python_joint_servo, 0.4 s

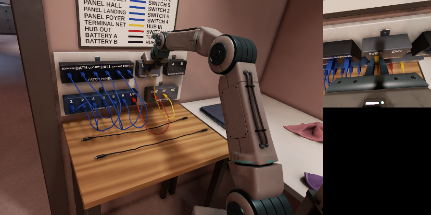R joints 69 33 11 69 -3 35 -3, 416 -645 260, 38 -57 -73, -83 -55 -1, 14. Torso joints 404. Base. Camera 303 333 555, 2 -89 -45, -99 -8 11
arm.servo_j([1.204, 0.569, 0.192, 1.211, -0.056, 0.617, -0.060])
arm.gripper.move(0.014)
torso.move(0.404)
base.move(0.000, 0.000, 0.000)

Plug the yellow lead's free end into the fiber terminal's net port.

arm.servo_j([1.196, 0.604, 0.188, 1.159, -0.060, 0.636, -0.060])
arm.gripper.move(0.000)
